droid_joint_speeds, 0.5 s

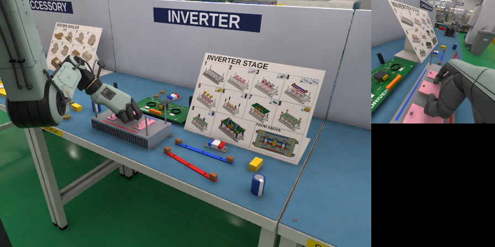R joints -42 1 92 -45 -100 135, 490 134 55, 45 0 -89, 0 -100 1, 19, tips 22 29 129, 23 81 130, 8 54 78, -13 50 69. Torso joints 763. Base. Camera -173 -543 517, 74 49 -46, 55 -84 0

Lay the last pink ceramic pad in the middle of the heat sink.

[0.00, 0.00, -0.06, 0.01, 0.04, 0.04, 0.86, 0.000, 0.000, 0.000, 0.000, 0.000, 0.000, 0.000, 0.000, 0.000, 0.000, 0.000, 0.000, 0.000, 0.000, 0.000, 0.000]
